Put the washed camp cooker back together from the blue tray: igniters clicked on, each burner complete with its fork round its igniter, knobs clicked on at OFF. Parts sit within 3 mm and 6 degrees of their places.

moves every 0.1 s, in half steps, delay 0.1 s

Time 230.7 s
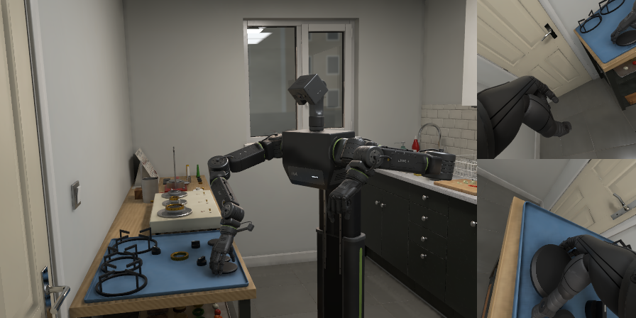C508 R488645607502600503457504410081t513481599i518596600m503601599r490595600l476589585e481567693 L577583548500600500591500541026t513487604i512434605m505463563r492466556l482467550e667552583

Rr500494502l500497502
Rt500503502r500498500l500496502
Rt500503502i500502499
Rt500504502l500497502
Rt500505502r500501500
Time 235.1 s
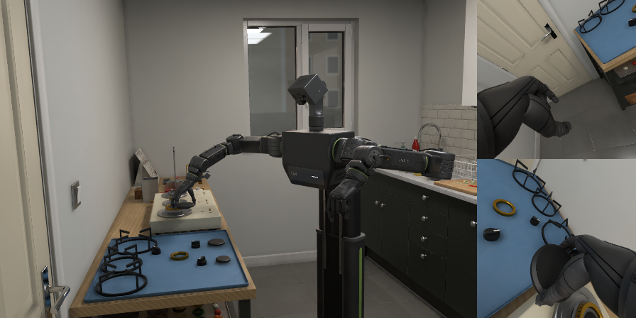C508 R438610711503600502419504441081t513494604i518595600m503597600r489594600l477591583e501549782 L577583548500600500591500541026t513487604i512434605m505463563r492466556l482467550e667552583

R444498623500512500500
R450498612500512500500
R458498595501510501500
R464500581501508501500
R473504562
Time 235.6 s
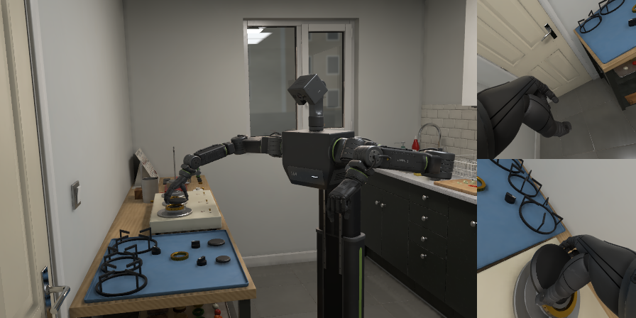C508 R427611735504600501414504449081t513494604i518595600m503597600r489594600l477591583e507550786 L577583548501600500591500541026t513487604i512434605m505463563r492466556l482467550e667552583

R482510542501504501500
R491510525
hold
R501502504
hold
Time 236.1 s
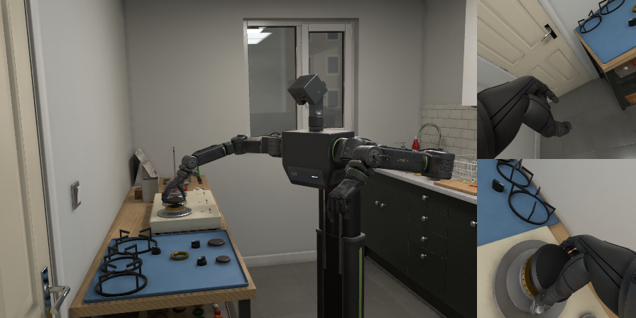C508 R422613744504600502413504451081t513494604i518595600m503597600r489594600l477591583e507550786 L577583548501600500591499541026t513487604i512434605m505463563r492466556l482467550e667552583

hold
R503496500t499525502r501493502
hold
hold
R504496499
R504494496
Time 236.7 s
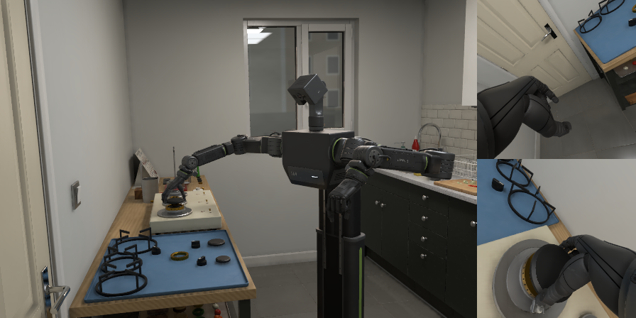C508 R422613744503600502413504451081t513494604i518595600m503597600r489593600l477591583e507550786 L577583548501600500591499541026t513487604i512434605m505463563r492466556l482467550e667552583

Rm501495501r502495502
hold
hold
Rr501496501
hold
R503498500
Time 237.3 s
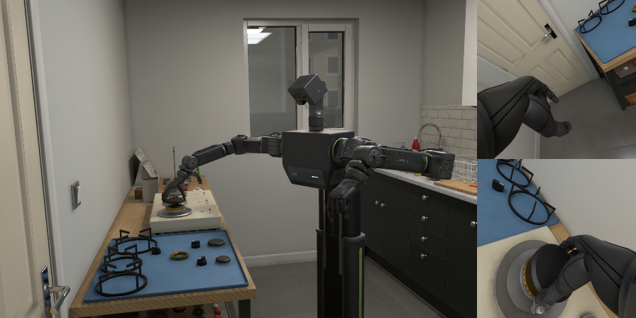C508 R423613744503600502413504451081t513494604i518595600m504597600r490594601l477591583e507550786 L577583548501600500591499541026t513487604i512434605m505463563r492466556l482467550e667552583

R504500502501500501500
R504504502
R504508502504500502500
R503510500
R503510500
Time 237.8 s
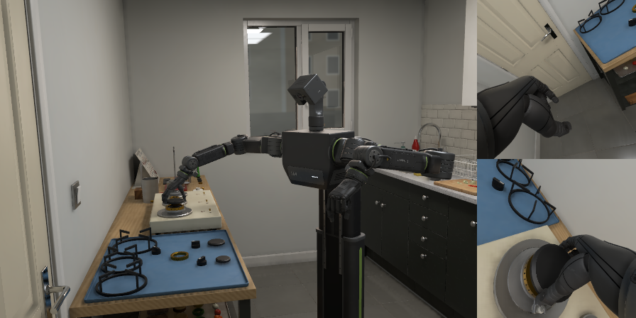C508 R423614744503600503413504451081t513494604i518595600m504597600r490594600l477591583e507550786 L577583548501600500591499541026t513487604i512434605m505463563r492466556l482467550e667552583

R503510500
R503510500
R503510500
R503510500
R503510500
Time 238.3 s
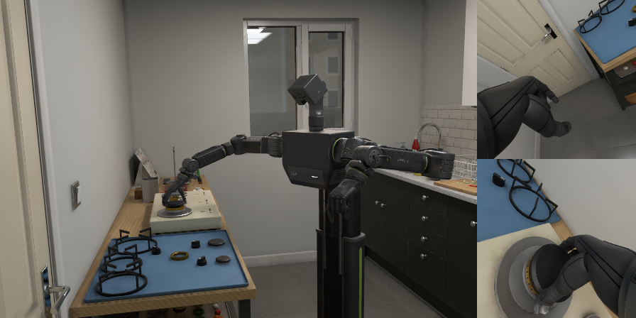C508 R423617744503600504413504451081t513494604i518595600m504597600r490594600l477591583e506550785 L577583548501600500591499541026t513487604i512434605m505463563r492466556l482467550e667552583

R503510500
R503510500
hold
hold
R501502501t500525502i499486504m500495501r501494502
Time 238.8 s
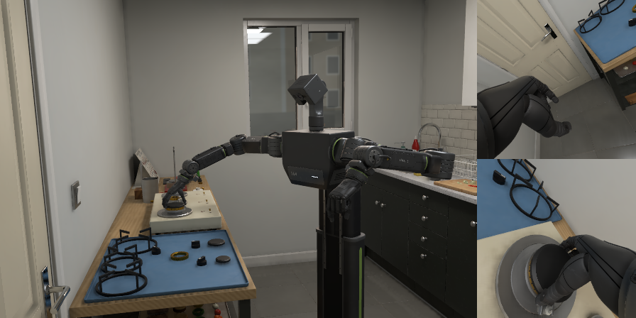C508 R423619744503600504413504451081t512494604i518595600m504597600r490594600l477591583e505550785 L577583548500600500591500541026t513487604i512434605m505463563r492466556l482467550e667552583

hold
hold
R501498501
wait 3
Rt501525502r501495501
hold
Rt501517502i499491503m500497501r500497501
Rt500504501i500498501m500499500r500499500
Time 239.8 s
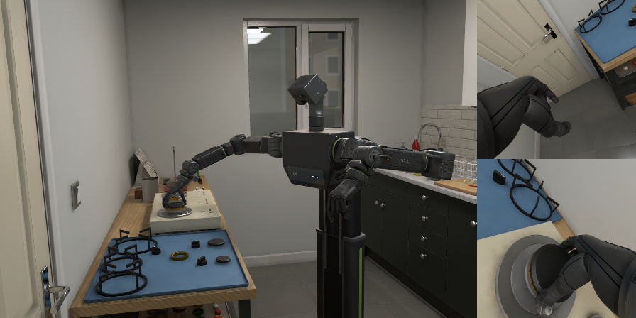C508 R423619744503600504413504451081t513494604i518595600m503597600r490594600l477591583e505550785 L577583548501600500591499541026t513487604i512434605m505463563r492466556l482467550e667552583

R503500500t499499500i500501500m500501500r500501500l500501499
Rt499498499i500501499m500502499r500502499l500502499
Rt499499499i500502498m500502498r500503499l500503498
Rt500498499i500502498m500503498r500503498l500503498
Rt500493496i500508494m500507494r500509494l499507494
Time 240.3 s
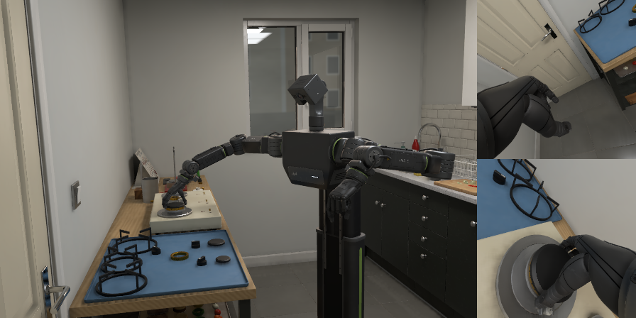C508 R423619744503600504413504451081t512491603i518597599m503599599r489596599l477594582e505550785 L577583548501600500591499541026t513487604i512434605m505463563r492466556l482467550e667552583

Rt500485492i500510494m500509495r500510492
Rt500485492i500507496m500506497
Rt498489494i500502499m500502500l499504496
Rt500495496
Rt501497498
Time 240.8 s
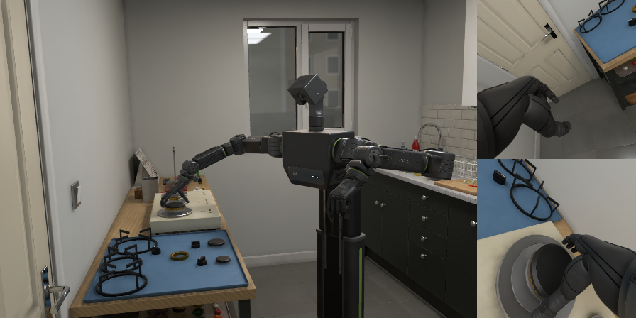C508 R423619744503600504413504451081t512475595i518606593m503607594r489606591l475601575e505550785 L577583548501600500591500541026t513487604i512434605m505463563r492466556l482467550e667552583

hold
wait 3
R501496501
R501488501
R501476501
R503456500
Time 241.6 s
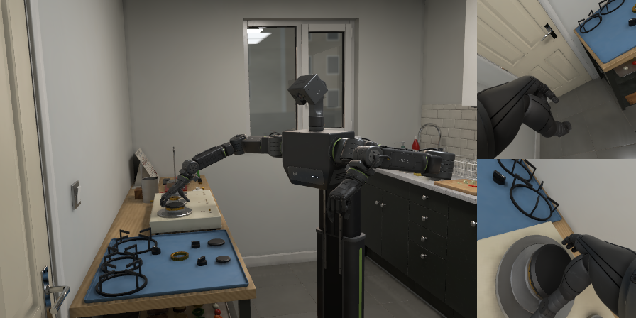C508 R423618744503600504413504451081t513473593i518606593m503606595r489607591l475602573e505550785 L577583548501600500591499541026t513487604i512434605m505463563r492466556l482467550e667552583

R507440490t500504502i500497503m500496503r500497503l501496504
R522432462500498500500t500509506i500491507m500490507r500491507l502491508
R540438431500496500500t500512507i500488508m500488508r500489508l501489509
R554458404500494500500i500486508m500487507r500487508l501490508
R562476388499492501500i500486506m500487505r500487505l500490507
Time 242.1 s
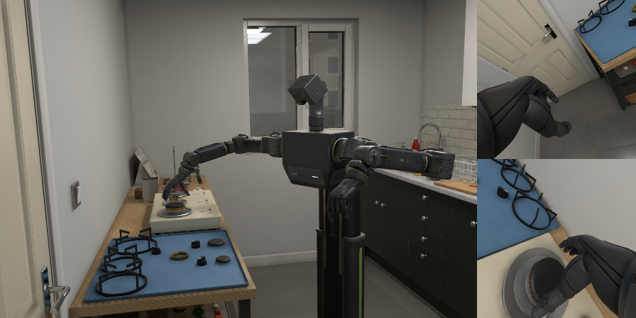C508 R426607737503600504413504450081t513482599i518596600m503597602r489598598l476593582e507550786 L577583548501600500591499541026t513487604i512434605m505463563r492466556l482467550e667552583

R565490380497492500500t500503502i500488504m500488503r500487503l500490506
R568496377497490500500t500504502i500490502m500489501r500489501l500492505
R568500377497490500500t500505503i500493501m500495500r500494500
R568500377497490500500t499509503m500495500r500495500
R569500378497490500500t500511502l500498501
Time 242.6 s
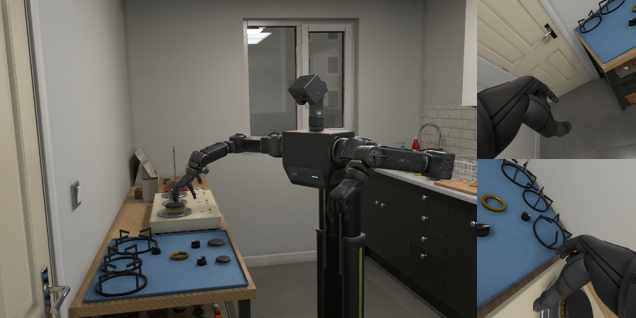C508 R439605712502600503416503445079t513489603i518580605m503581605r489581602l476582589e504549784 L577583548501600500591499541026t513487604i512434605m505463563r492466556l482467550e667552583

R569498378497488500500t500504501m500499500l500498501
R569498378497488500500t500506501i499495500m500498500
R568498377497488500500t500501500i500499500m500499500
R568500377497488500500t500505501i500499500e434492422 Le501500499
R566500378499488501500t500516501i500494501m500495500e432488412
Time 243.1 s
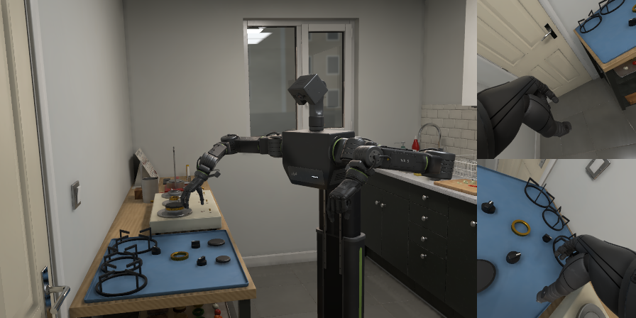C508 R453605687501600502421503439067t513498605i518577606m503578605r489579602l477580590e493548774 L577583548501600500591500541026t513487604i512434605m505463563r492466556l482467550e667552583

R566500378499488501500t500500499i500501500m500501500
R568502380499488501500t500503500i500498500m500499500
R568506380497490500500t500492499i500505499m500503500
R568510380496490501500t500492499i500507499m500506500r500504500l500504498
R568518380496490501500t500488498i500512499m500511500r500508500l500508496e457506372
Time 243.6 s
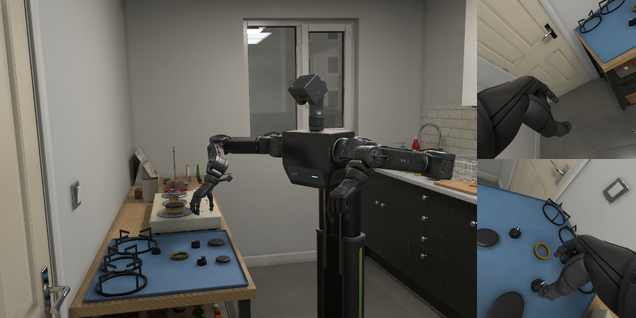C508 R466606662501600502426502433063t513502605i518577606m503578605r489579602l477580590e480547754 L577583548501600500591500541026t513487604i512434605m505463563r492466556l482467550e667552583

R566526381497490500500t500485495i500515496m500515497r500515498l500512493e466510369
R563536384499490501500t500483493i500516493m500517494r500516495l499515490e476518365
R562550391499490501500t500482491i500517489m500518490r500516492l499514488e487530368
R557566401497490500500t498486492i500514491m500514492r501510494e497540381
R548580415497492500500t499492494r500509493
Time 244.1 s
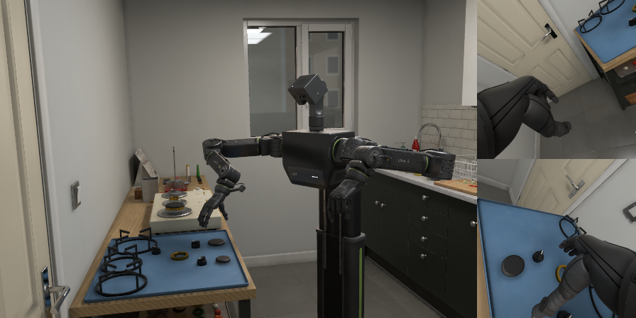C508 R479613637500600501431501428081t513478597i518600597m503601598r489600596l476597579e473550727 L577583548501600500591499541026t513487604i512434605m505463563r492466556l482467550e667552583

R535586438497492500500t500496497
R522582462t501504503i500496503m500494504r500495504l500496503
R512568483t501511507i500490507m500488507r500489508l500491507
R504550496499498501500t501511507i500488508m500487508r500489508l500489508
Rt500509505i500488508m500487507r500488506l500490506
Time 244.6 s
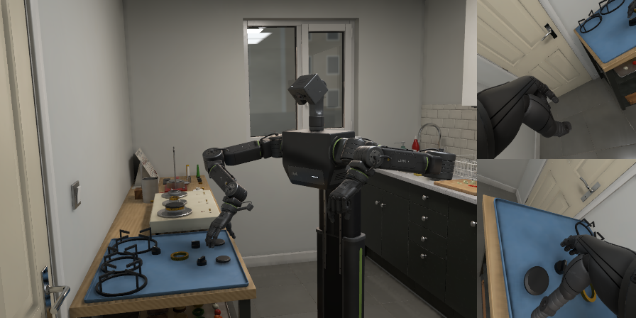C508 R485629626500600500434500425081t512479598i518599598m503599600r490598598l477591584e474560712 L577583548500600500591500541026t513487604i512434605m505463563r492466556l482467550e667552583

R500512503t500506503i500488506m500488504r500487503l500494504
Rt500504502i500488504m500488502r500487502l499495502
R500500503t500506502i500488502m500489500r500494500
Rt500510503i500494501m500495500r500495500
Rt500511502i500497500m500497500r500497500
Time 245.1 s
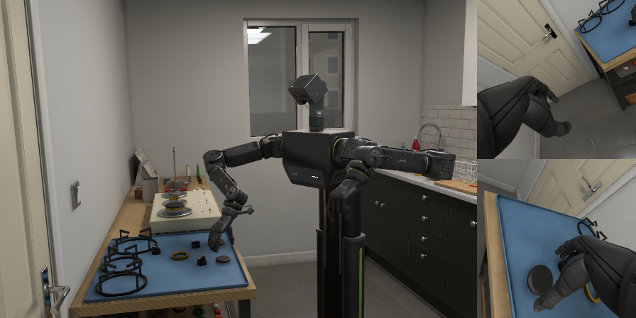C508 R485632626499600500434500425078t513489603i518580606m503580605r490582602l477580590e475562711 L577583548500600500591500541026t513487604i512434605m505463563r492466556l482467550e667552583

Ri500499500r500497500
Rt500506501m500498500
R497500506t500500499i500502500m500499500
Rt500504500i500499500m500499500
Rt500515501i500493501m500496500
Rt500501500i500499499m499500500
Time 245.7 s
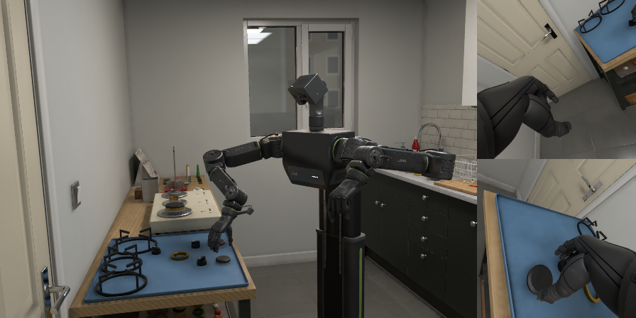C508 R485632626499600500434500425067t513500604i518580606m503578605r490579602l476580589e475562711 L577583548500600500591500541026t513487604i512434605m505463563r492466556l482467550e667552583

Rt500497500i500501499m500501500
Ri500503499
hold
R503508503
R503522503497500500500
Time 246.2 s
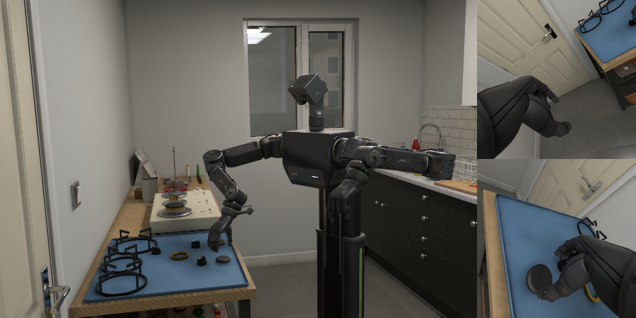C508 R485632626499600500434500425065t513501605i518578605m503578605r490579602l476580589e475562712 L577583548500600500591500541026t513487604i512434605m505463563r492466556l482467550e667552583

R503542503e504518493
R501556504
R501556504
R500548503
R500532503
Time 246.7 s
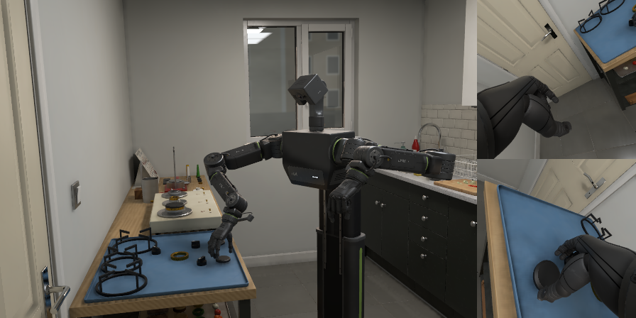C508 R485640626500600499434499425065t513501605i518578605m503578605r490579602l476580589e476566710 L577583548500600500591500541026t513487604i512434605m505463563r492466556l482467550e667552583

hold
hold
Ri500498500m500499500r500499500l500497501
Rt500503500i500494500m500495500r500495500l501488502
hold
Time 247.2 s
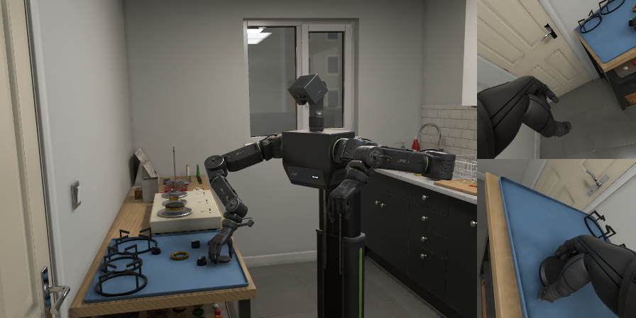C508 R485644626499600499434499425065t513501605i518578605m503578605r490579602l476579590e477569710 L577583548500600500591500541026t513487604i512434605m505463563r492466556l482467550e667552583

Ri500494500m500495500r500495500l500491501
Rt500503500i500495500m500495500r500495500l500494500
Rt500503500i500495500m500495500r500495500l500494500
Ri500495500m500495500r500495500l500494500
Rt500501500i500499500m500499500r500494500l500502500
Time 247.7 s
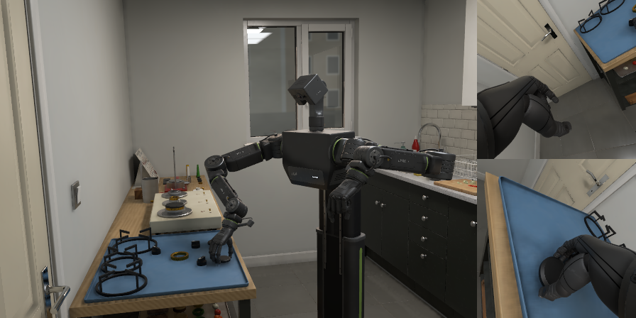C508 R485644626499600499434499425054t513504605i518570605m503571605r490571602l477565591e477569710 L577583548500600500591500541026t513487604i512434605m505463563r492466556l482467550e667552583

Rt500510500i500496500m500499500
Rt501519499i500492499m500497499
Rt501523498i500490499m500495499
Rt501520498m500494499r500497500
Rt500522498i499487499m500492499l500498500
Rm500491499
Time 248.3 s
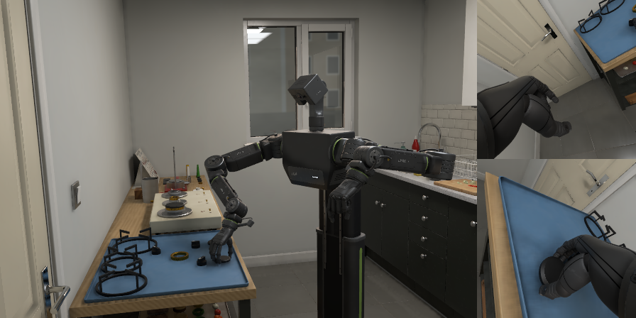C508 R485644626499600499434499425051t513506605i518569605m503571605r489566602l477566591e477569710 L577583548500600500591500541026t513487604i512434605m505463563r492466556l482467550e667552583

Rt500521497r500496499
hold
hold
R501480504
R501460504
R498426510500502500500
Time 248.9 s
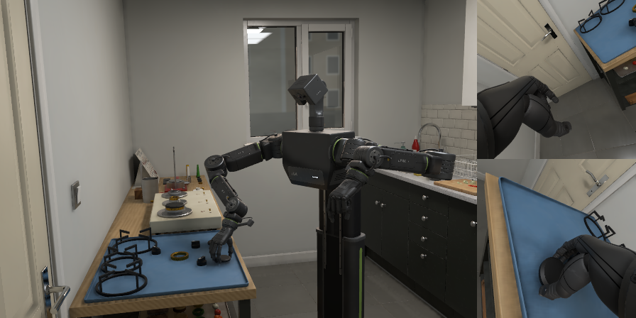C508 R485643627499600499434499425051t513505605i518567606m503570605r489565602l477565591e477569710 L577583548500600500591500541026t513487604i512434605m505463563r492466556l482467550e667552583

R492402521500506500500e484444527
R482388542500510500500e482432548
R472390566500512500500t499523497m501493498
R461402590501514499500
R455418607501516499500
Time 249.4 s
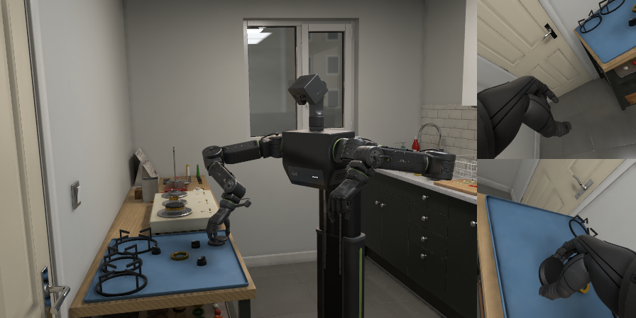C508 R482623633499600499430498428050t513505605i518567606m503570605r489565602l477565591e474558718 L577583548500600500591500541026t513487604i512434605m505463563r492466556l482467550e667552583

R451436619501516499500
R448452625500518500500e520466631
R445464630500518500500
R445474630501520499500
R444480632501520499500
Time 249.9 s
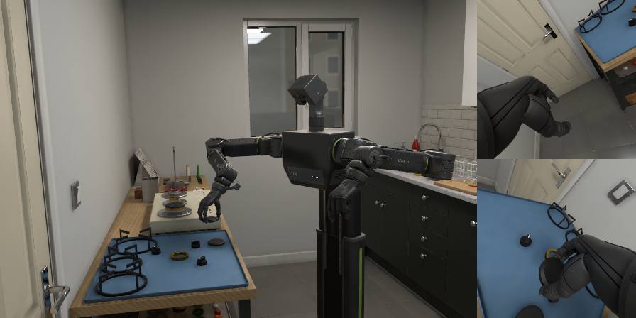C508 R472612657499600498422499437051t512505605i518567606m503570605r489565602l477565591e476550743 L577583548500600500591500541026t513487604i512434605m505463563r492466556l482467550e667552583

R444486632503520500500
R444492635501520501500
R445494633501522501500
R445498633500522500500
R444498632500522500500
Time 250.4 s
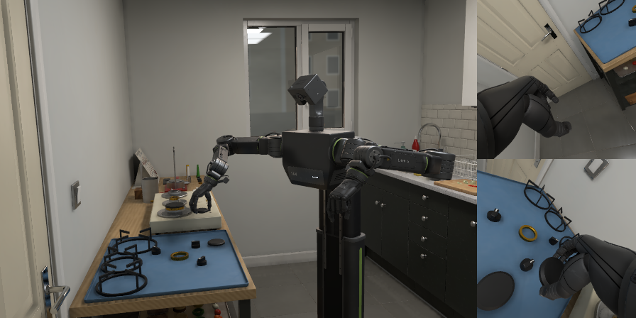C508 R460610684499600499414499449051t512505605i518567606m503570605r489565602l477565591e488549768 L577583548500600500591500541026t513487604i512434605m505463563r492466556l482467550e667552583

R444498632500522500500
R444498632503522500500
R444498632503522500500
R444498632501522501500e566502545
R444498632500522500500e563506539
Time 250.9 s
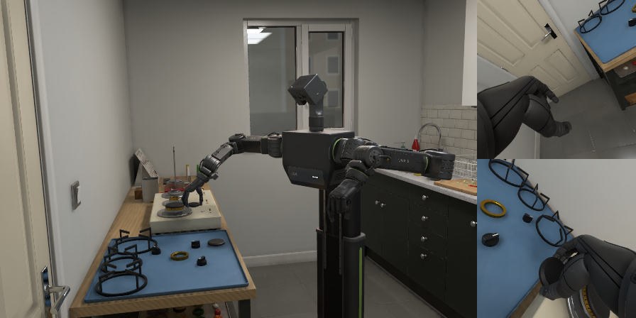C508 R448610710500600499407500463051t512505605i518567606m503570605r489565602l477565591e504549783 L577583548500600500591500541026t513487604i512434605m505463563r492466556l482467550e667552583

R444498632500522500500
R445498633500522500500
R446500632501520501500
R446498632501520501500
R445498630501520501500e520502509
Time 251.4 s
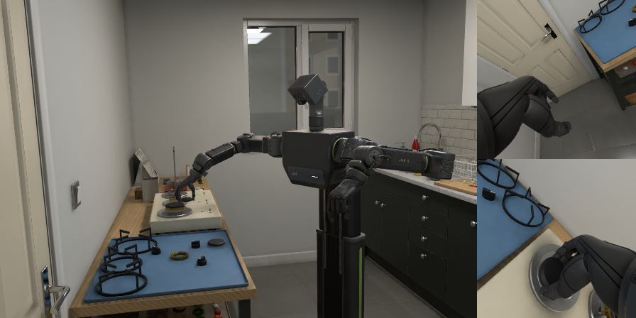C508 R436610737500600499403500477051t512506605i518567606m503570605r489565602l477565591e514549790 L577583548501600500591499541026t513487604i512434605m505463563r492466556l482467550e667552583

R444498632501520501500
R445498630501520501500
R445498630501518501500
R445498630501518501500
R444496629501516501500
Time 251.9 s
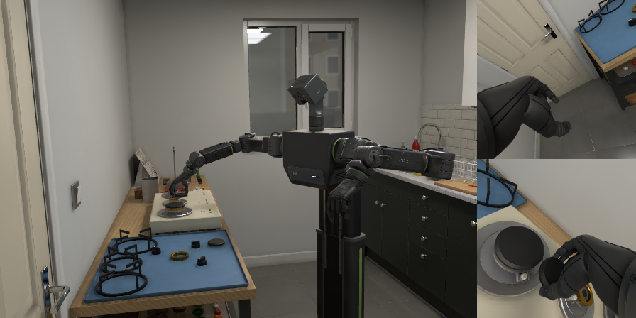C508 R424610764500600499400500490051t512506605i518567606m503570605r489565602l477565591e516549791 L577583548500600500591500541026t513487604i512434605m505463563r492466556l482467550e667552583

R445496625501514501500e469506482
R451498614501512501500e464510479
R458502595501510501500
R470508570501508501500
R481514546
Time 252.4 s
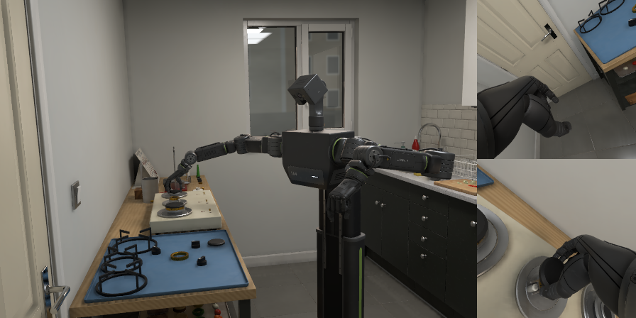C508 R413610787500600499400500499050t512506605i518567606m503570605r489565602l477565591e510550788 L577583548500600500591500541026t513487604i512434605m505463563r492466556l482467550e667552583

hold
R498506510
hold
hold
hold
hold
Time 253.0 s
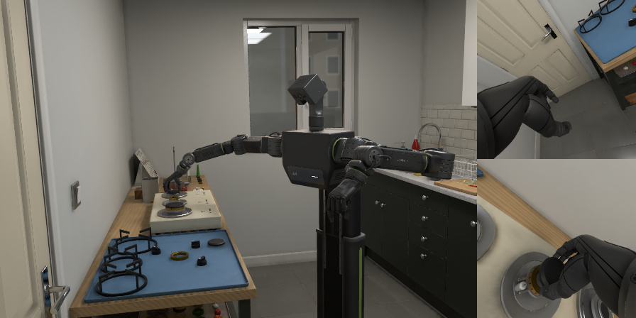C508 R411612792499600500400499501051t512506605i518567606m503570605r489565602l477565591e507550786 L577583548501600500591499541026t513487604i512434605m505463563r492466556l482467550e667552583

hold
R504496499
R506496497
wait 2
Rt501523498i499488498m500493500r501497500
hold
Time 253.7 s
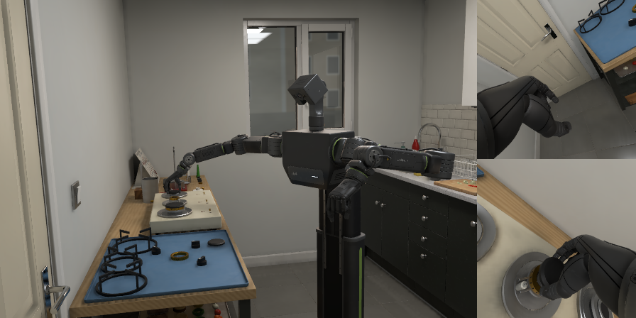C508 R412612791499600500400499501051t512506605i518567606m503570605r489565602l477565591e507550786 L577583548501600500591499541026t513487604i512434605m505463563r492466556l482467550e667552583

hold
R503500500
R504502502497502500500
R506506503496502501500
R506510503496502501500
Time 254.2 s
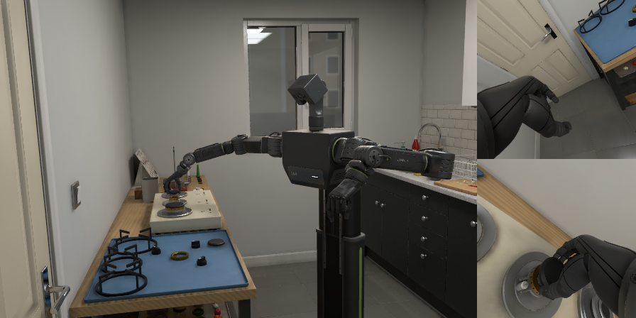C508 R412612791499600499400499501051t513505605i517567605m503570606r490565602l477565591e507550786 L577583548501600500591499541026t513487604i512434605m505463563r492466556l482467550e667552583

R504512502
R503512500
R503510500499500501500
R503512500
R503510500
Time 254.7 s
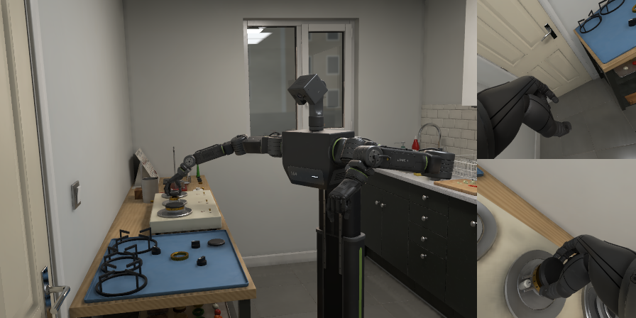C508 R412615792499600498400499502051t513505605i517567605m503570606r490565602l477565591e507551786 L577583548501600500591499541026t513487604i512434605m505463563r492466556l482467550e667552583

R503512500
R504512502
R503512500
R503510500
hold
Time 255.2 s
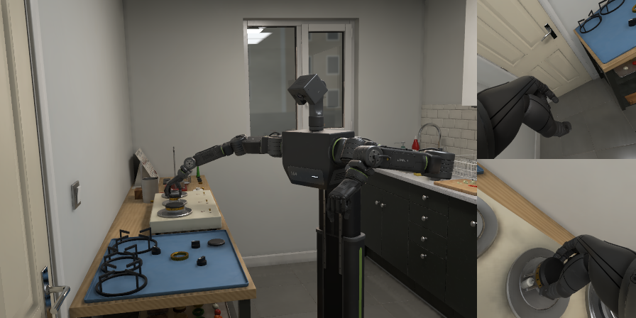C508 R412618792498600497400498502051t513505605i517567605m503570606r490565602l477565591e506551785 L577583548501600500591499541026t513487604i512434605m505463563r492466556l482467550e667552583

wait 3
R501500501
hold
R501500501
hold
Rt500515499i499492499m501495499r500498500
R501502499t500504500i500498500m500499500r500499500
Rt500499500i500501500m500501500r500501500l500501500
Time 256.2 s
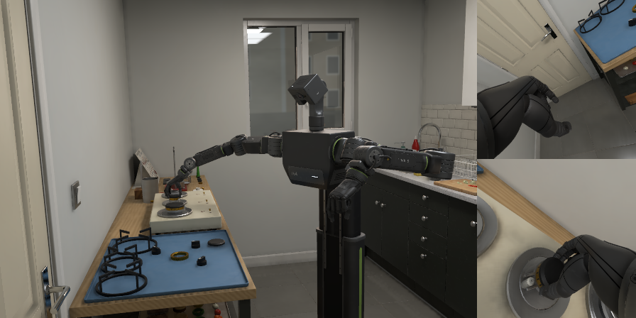C508 R412618792498600498400498502051t512505605i517568605m503570606r489565602l477565591e506551785 L577583548500600500591500541026t513487604i512434605m505463563r492466556l482467550e667552583

R503502500t500499500i500501500m500502500r500502500l500502500
R503502500t500499500i500502500m500502500r500503500l500503500
Rt500498500i500503500m500503500r500503500l500503500
Rt500494500i500510500m500507500r500509500l500509500
Ri500509500r500511500l500512499
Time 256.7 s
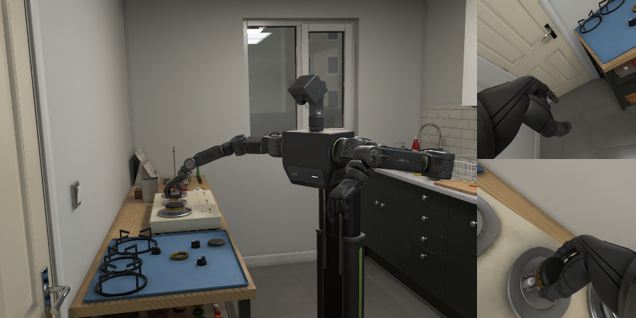C508 R412619792498600497400498502057t512502605i517571605m503573606r489569602l477568591e506551785 L577583548501600500591499541026t513487604i512434605m505463563r492466556l482467550e667552583

Rt500498500i500506500
Rt500502500l500504499
Rl500502499
hold
hold
hold
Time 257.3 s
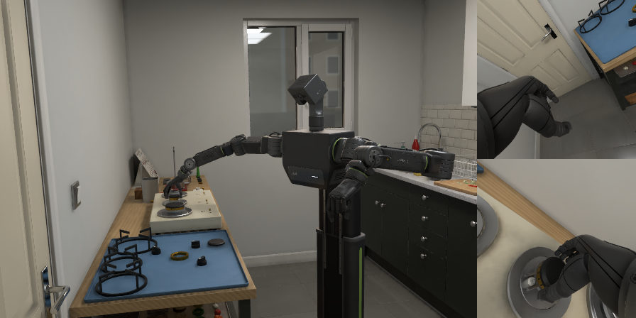C508 R412619792498600497400498502066t513500605i517579606m503579606r489579602l478578590e506551785 L577583548501600500591499541026t513487604i512434605m505463563r492466556l482467550e667552583

R503494500l499502499
R503488500
R503476500
R503456500
R505438487t500495500i500505500m501505500r500505500l499506497
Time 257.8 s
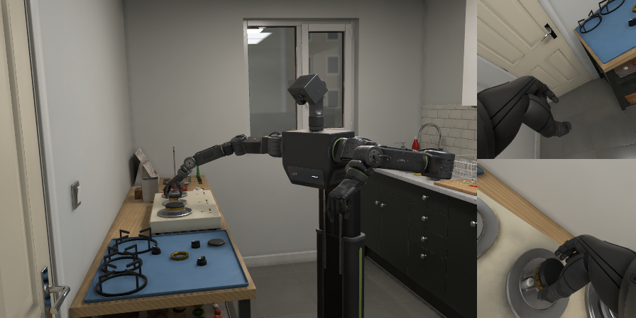C508 R412617792498600497400498502066t513500605i517579606m503579606r489579602l478577591e506551785 L577583548501600500591499541026t513487604i512434605m505463563r492466556l482467550e667552583

R511432454500498500500t500490499i500509499m501510499r500508500l499510495
R517438414500494500500r500508500
R524458383500492500500r500505500
R528476365501492501500
R530490358500490500500
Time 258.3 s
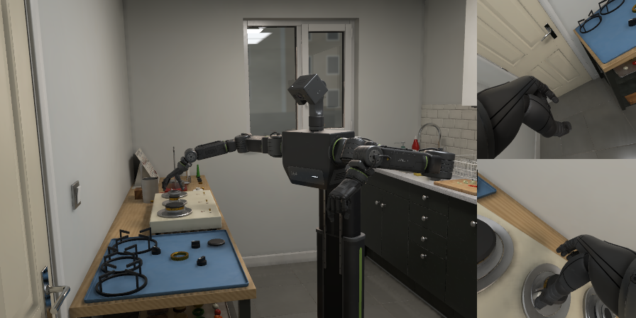C508 R415606778499600498400498499081t512491604i518587605m504588605r489588602l477584588e511549788 L577583548501600500591499541026t513487604i512434605m505463563r492466556l482467550e667552583

R530496355500490500500e493502493
R530498355500488500500
R530498355500488500500
R530498355500488500500
R530498355499488499500
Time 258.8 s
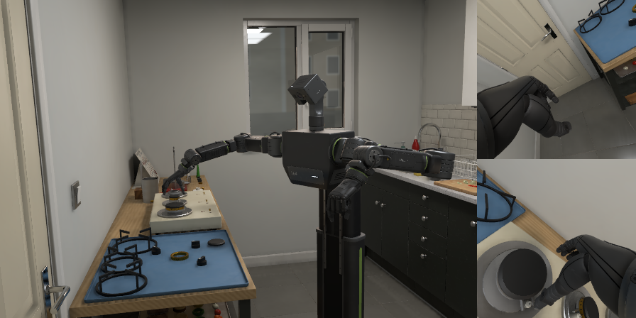C508 R420605748498600499400498492081t513491604i518587605m504588605r489588602l477584588e510548788 L577583548501600500591499541026t513487604i512434605m505463563r492466556l482467550e667552583

R530500355499488499500
R530500355499486499500
R530498355500486500500
R530498355500486500500
R528498356500486500500
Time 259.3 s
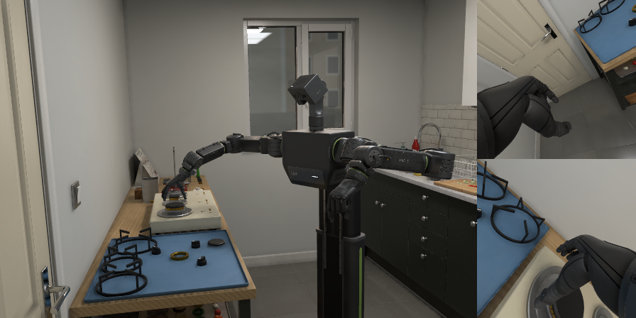C508 R426605718499600499402499483081t513491604i518587605m504588605r489588602l477584588e500548781 L577583548501600500591499541026t513487604i512434605m505463563r492466556l482467550e667552583

R528498356500486500500
R528500356500486500500e431500419
R530502355500488500500e432496412
R530504358500488500500
R530508358500488500500t500502501i500494501m500495501r500496500l499496502
